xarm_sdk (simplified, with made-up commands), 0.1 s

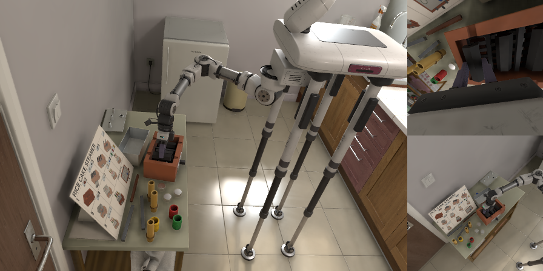R 723 178 121, 5 28 -96, -16 -95 -28, 30. Base. Camera 712 1255 1113, -12 -77 -62, -99 6 12
arm.set_servo_cartesian([723.0, 178.0, 121.4, -163.7, -0.1, -9.8])
arm.set_gripper_position(234)
base.move(0.0, 0.0, 0.0)

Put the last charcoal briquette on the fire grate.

arm.set_servo_cartesian([723.1, 180.0, 107.0, -163.7, -0.1, -9.8])
arm.set_gripper_position(211)
base.move(0.0, -0.1, 0.0)
